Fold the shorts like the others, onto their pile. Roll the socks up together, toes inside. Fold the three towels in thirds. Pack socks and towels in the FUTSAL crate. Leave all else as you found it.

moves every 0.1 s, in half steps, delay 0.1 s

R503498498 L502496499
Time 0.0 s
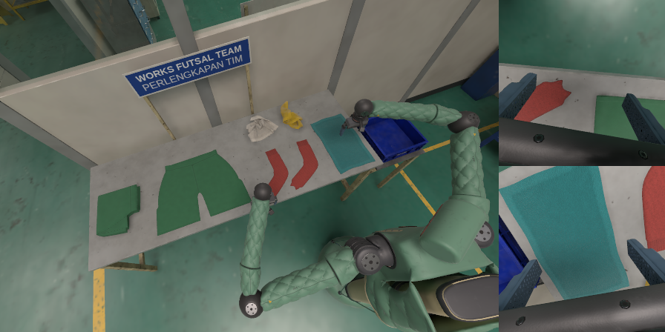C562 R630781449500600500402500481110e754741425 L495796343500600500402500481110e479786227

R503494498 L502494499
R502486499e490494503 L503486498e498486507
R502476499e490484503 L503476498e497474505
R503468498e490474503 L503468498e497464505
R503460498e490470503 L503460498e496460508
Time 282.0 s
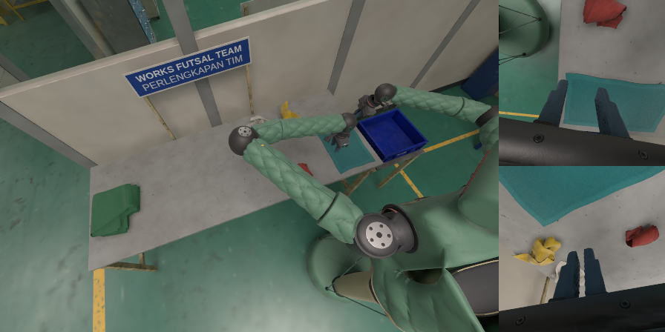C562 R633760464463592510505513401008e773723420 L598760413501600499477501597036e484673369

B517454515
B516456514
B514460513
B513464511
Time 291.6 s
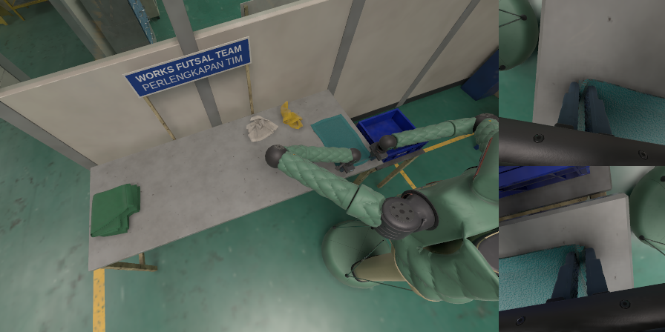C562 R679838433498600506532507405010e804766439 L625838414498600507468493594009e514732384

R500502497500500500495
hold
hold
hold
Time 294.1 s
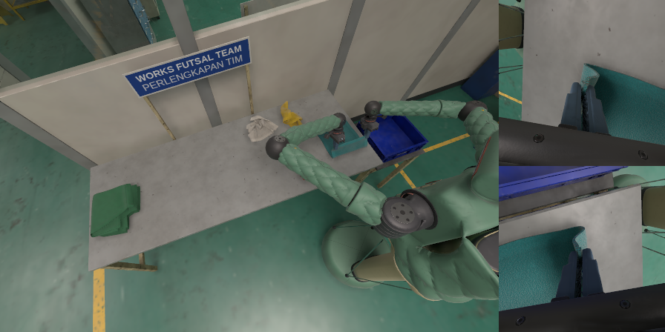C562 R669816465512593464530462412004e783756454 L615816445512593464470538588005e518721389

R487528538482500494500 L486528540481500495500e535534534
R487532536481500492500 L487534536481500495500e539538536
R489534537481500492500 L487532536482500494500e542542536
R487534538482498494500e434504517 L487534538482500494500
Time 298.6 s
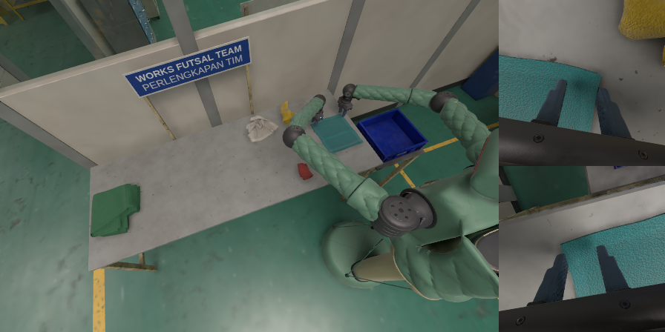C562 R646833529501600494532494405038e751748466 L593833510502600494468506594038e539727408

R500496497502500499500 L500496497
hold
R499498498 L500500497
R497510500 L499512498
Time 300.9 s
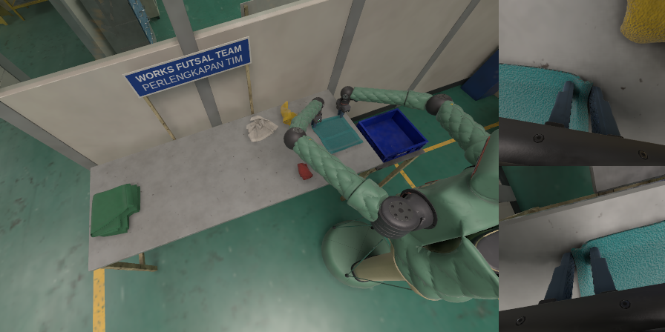C562 R646838529503600492532492406021e747751465 L593838509503600493468508594022e540731408

L499502496500500500496
L499502496500500500490
L499502498500500500503
L499502498
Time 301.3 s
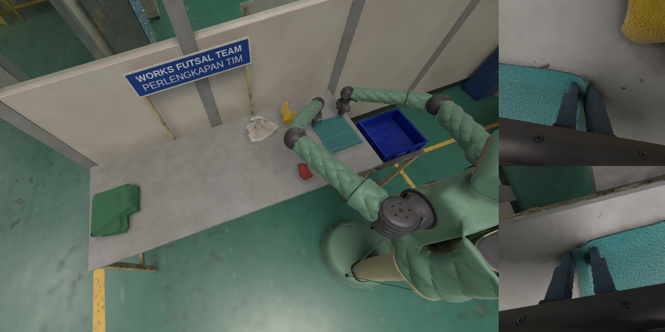C562 R646838529503600492532492406021e747751465 L593838509503600492468508594013e540732408

hold
hold
hold
R501502494501500502490 L499502493501500502490
R503502490503500500490 L501502489501500502490
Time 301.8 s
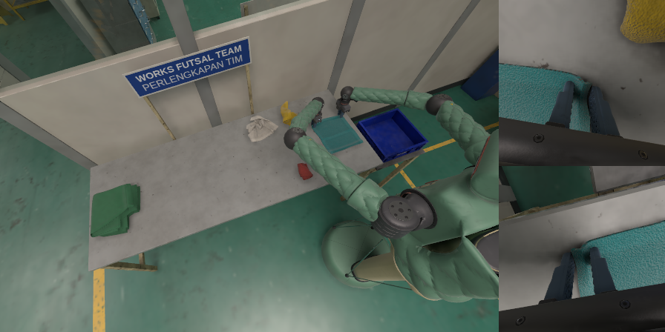C562 R646838529503600493532492406016e748751465 L593838509503600492468508594021e540732408

R504500489503500500492 L501500489501500502490
R502502493500500500494
hold
L500502497
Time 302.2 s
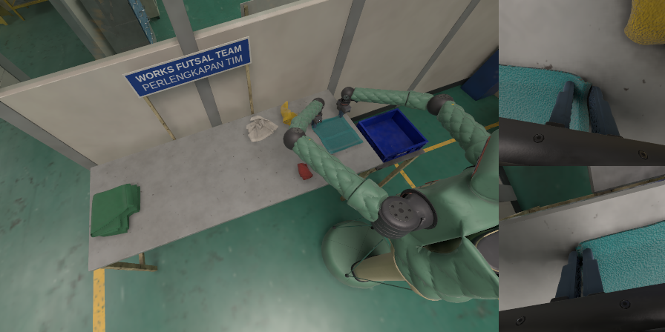C562 R646838528503600493532493406004e749751465 L593838508502600493468507594013e539731407

L500502497500500500493
L500502497500500500495
R500502497500500500490
hold
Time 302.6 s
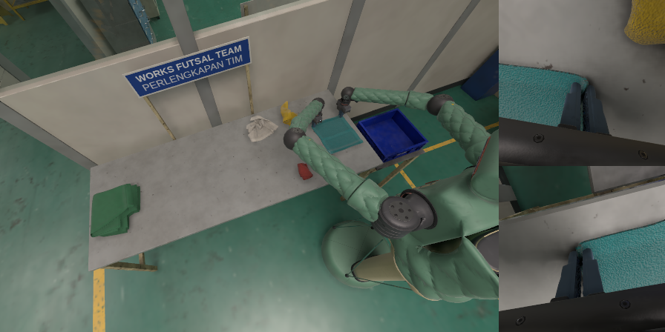C562 R646838528503600493532493406004e749751465 L593838508503600493468508594005e540731408

hold
L499504496500500500490
hold
hold
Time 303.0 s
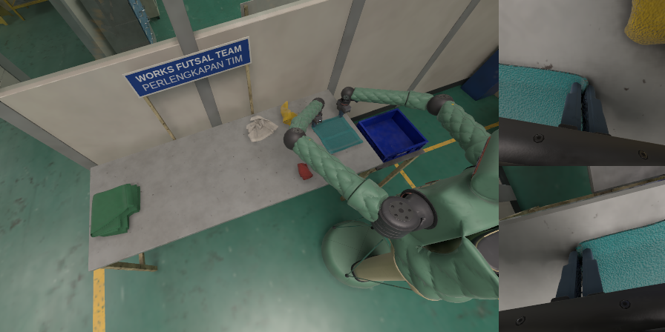C562 R646838528503600493532492406004e749751465 L593838508503600493468508594004e539732407

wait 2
R504492492506500501500 L503492490505500503500
R506478485511500504500 L505480483511500504500
R510462477518500506500 L507462477517500505500
R511448468521498507500 L509448470521500507500
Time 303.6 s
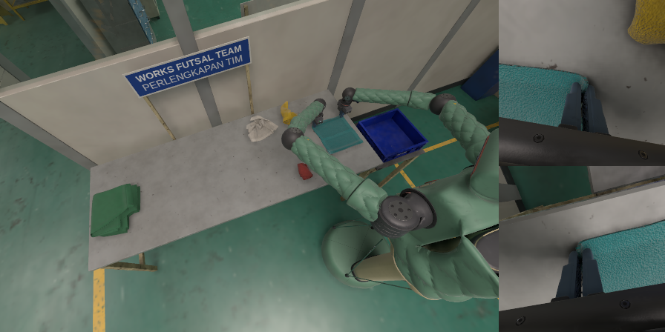C562 R647835526500600500532500405004e756750465 L594835506500600500468500595004e535728405

R514444463519498505500 L513442464521500507500
R514448463515500506500 L513448462518500506500e479468486
R514452463512500506500e533486497 L511452463514500504500e484470490
R513454462511500504500 L513456462511500504500
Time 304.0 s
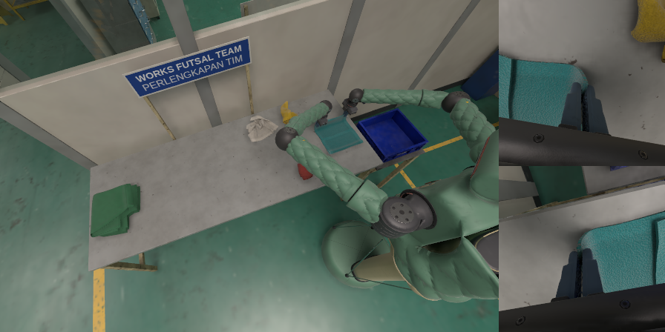C562 R650824518496599513532513406004e768745463 L597824498496599513468486594004e527718399

R513456459512500503500 L514458460511500504500
R518466452514500504500 L515464455511500504500
R518468449515500506500 L517468451515500506500
R519474447518500506500 L517474448518500506500
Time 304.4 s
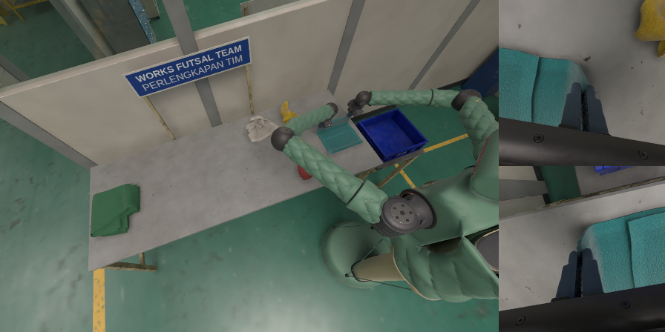C562 R654816509493597522532524408004e778742461 L600816490492597522469476592004e522712394

R519480447519500505500 L518480449519500508500e487494487
R519486447521500507500 L516486449519500508500e488494489
R519494447521500507500e517504489 L518494449521500507500e493504491
R518504445519500508500e530514483 L518504449521500507500e494516492
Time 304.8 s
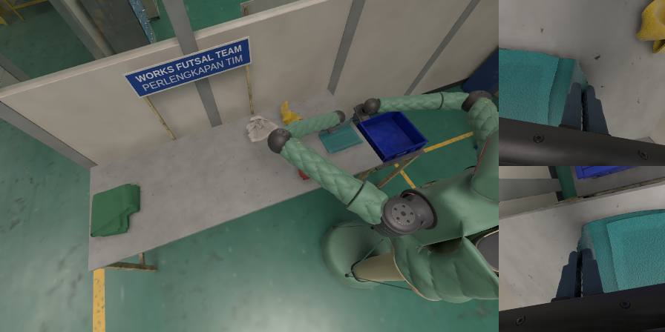C562 R657813498488592536530538413004e787741457 L604813479488592536470462588004e518710390

R518518449519500508500e514518489 L515520452519500508500e496530495
R518528452519500508500e522532480 L515526455519500508500e499536498
R516534456519500505500 L515534458518500506500e500540500
R515536458519500505500 L514536460519500505500
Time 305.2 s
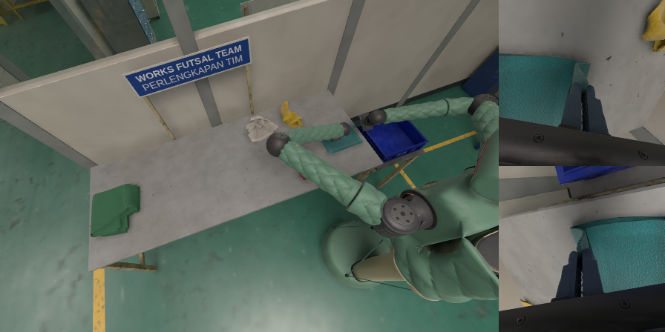C562 R661819488484586548528551419004e794747453 L607819470483586548473449581004e517716389

R515538458518500506500 L515540458518500506500
R515538455518500506500 L515538458518500506500
R515536458517500505500 L513536459517500505500
R513538462514500504500 L512540460514500504500e511548504
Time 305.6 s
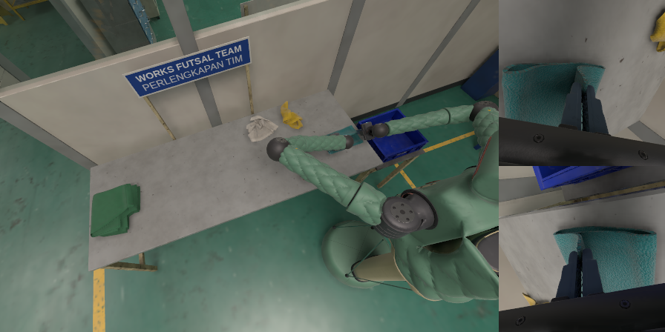C562 R664827479481579559526562426004e798754448 L611827461480579559475438574004e517726388

R511534468511500504500 L509534470512500506500e511538507
R507524477510500503500 L507524479509500505500e511530507
R503510488507500502500 L503510488e505516503
R501502494 L502502493503500500500
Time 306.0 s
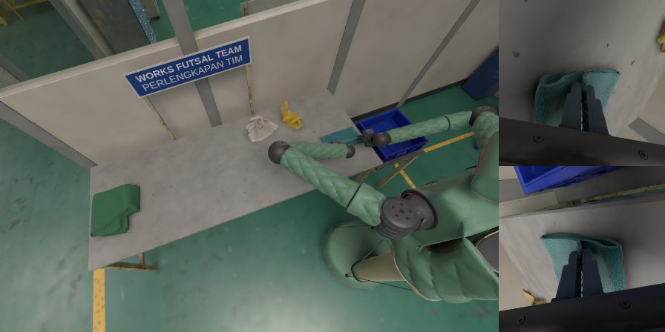C562 R666833474479574564524567430004e799759445 L612833457478574563477433570004e519732389

L500498497
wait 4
R499496498
hold
hold
hold
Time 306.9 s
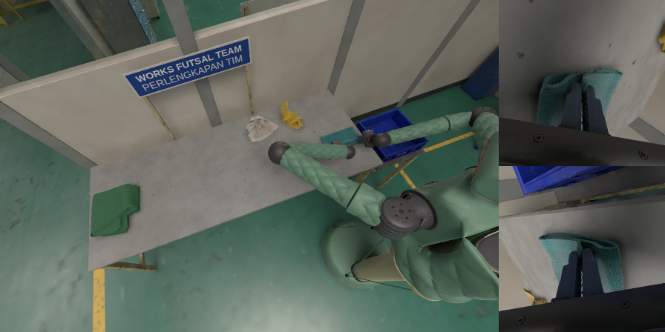C562 R666833474479574564524567430004e799760445 L612833457478574564477433570004e519732389

R499490496500500500534 L498490497500500500534
R499484493 L499484496500500497500
R501482489 L501480492
R502482483 L503482485500500500500
R505478478496498498500 L505480478494500499500
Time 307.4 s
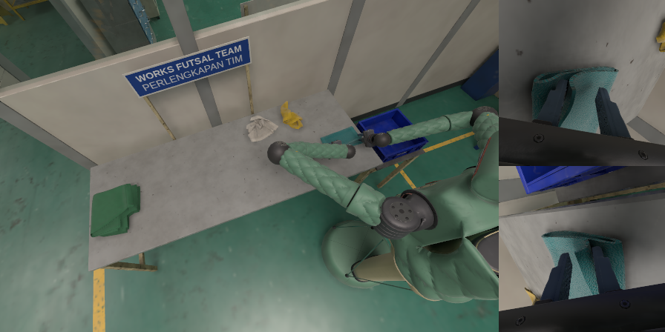C562 R666830473479574563524567430038e800759445 L612830456479574563476433570038e517731388

R508476475489500496500 L509476473489500496500
R511470468481500492500e499472511 L511470468482500494500e494470499
R508468465478500492500e496468514 L509468467478500492500e494464499
R504476476483500495500 L507476477483500495500
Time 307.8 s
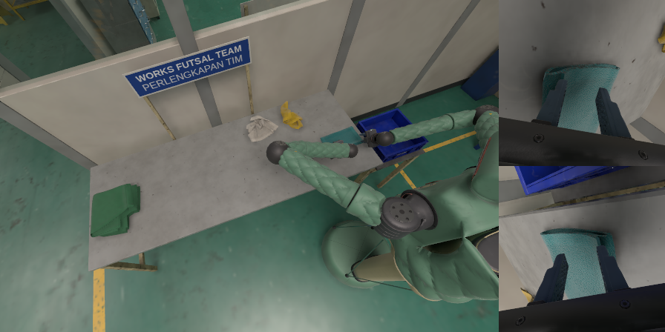C562 R668825468481581556527559424038e801753446 L614825450481581556474441576038e516725387

R501490489493500498500 L503490490493500498500
L500498497
hold
hold
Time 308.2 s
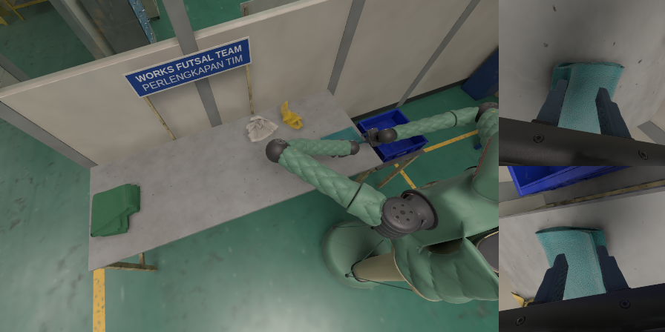C562 R669824466482584552527555421038e801752446 L615824448483584552473446579038e516724387

hold
R495478504495500497500 L492480499494500499500
R489458512488500494500 L483460504486500496500
R479436519479500493500 L472438510479500493500
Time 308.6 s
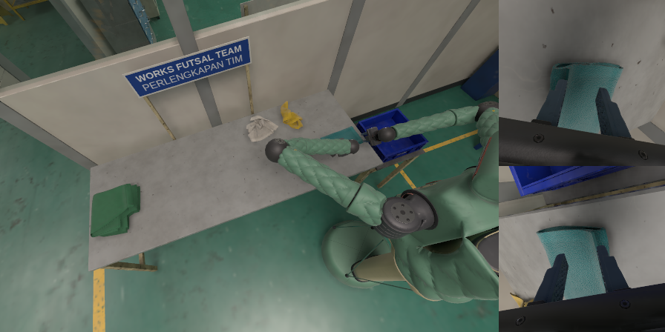C562 R668820467484586548528551419038e800750448 L613820449484586548472450582038e514720385

R476420524473500491500 L463422514473498491500
R474414528468500489500 L458414521468498489500
R472418530468502489500e453452537 L453418525468498489500e483432475
R469426532475512494500e446462535 L451424532477494490500e487444480
